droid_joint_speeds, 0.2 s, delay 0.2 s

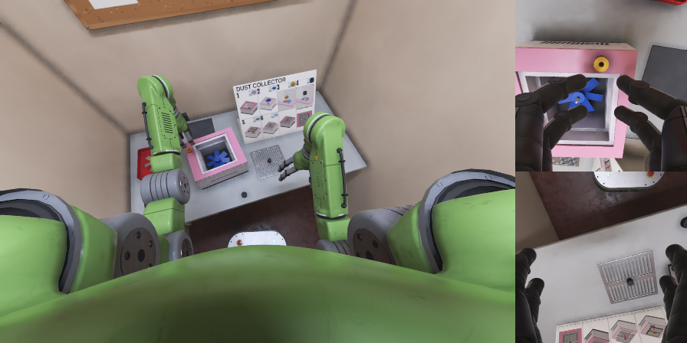R joints -5 -57 89 86 105 165 20, 347 -175 1032, 0 0 -100, 0 100 0, 126, tips 18 -74 147, 18 74 147, -18 74 147, -18 -74 147. L joints 11 0 69 40 126 140 -43, 544 284 1001, 0 0 -100, 93 36 0, 29, tips 19 23 147, 18 -22 146, -18 -22 146, -18 23 146. Torso joints 800. Base. Camera 93 -2 1623, 41 -2 -91, -5 -100 0

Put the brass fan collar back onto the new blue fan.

[0.00, 0.00, 0.00, 0.00, 0.00, 0.00, 0.00, 0.00, 0.000, 0.000, 0.000, 0.000, 0.000, 0.000, 0.000, 0.000, 0.000, 0.000, 0.000, 0.000, 0.00, 0.02, -0.36, 0.14, 0.24, -0.35, 0.24, 0.72, 0.000, 0.000, 0.000, 0.000, 0.000, 0.000, 0.000, 0.000, 0.000, 0.000, 0.000, 0.000, 0.000, 0.000, 0.000, 0.00]
